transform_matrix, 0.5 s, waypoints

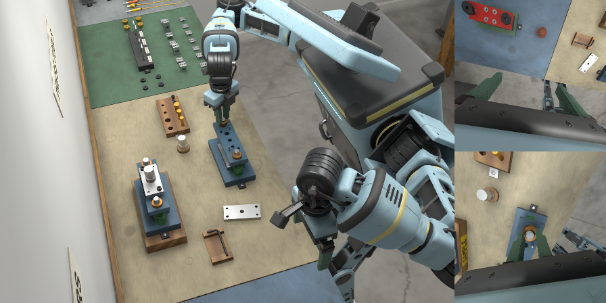R 379 -232 1014, 1 0 -100, -87 -50 0, 23. L 376 398 1204, 0 0 -100, 0 -100 0, 110. Base. Camera 679 897 2060, -18 -67 -72, -95 30 -4
right matrix: 0.499 -0.867 0.006 0.379 -0.867 -0.499 -0.002 -0.232 0.005 -0.004 -1.000 1.014; gripper: 0.023
left matrix: 1.000 0.001 -0.002 0.376 0.001 -1.000 -0.002 0.398 -0.002 0.002 -1.000 1.204; gripper: 0.110
base: 0.000 0.000 0.000

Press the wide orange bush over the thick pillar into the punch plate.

right matrix: 0.495 -0.869 0.003 0.380 -0.869 -0.495 -0.003 -0.232 0.004 -0.001 -1.000 0.988
left matrix: 1.000 0.001 -0.002 0.377 0.001 -1.000 -0.002 0.397 -0.002 0.002 -1.000 1.204
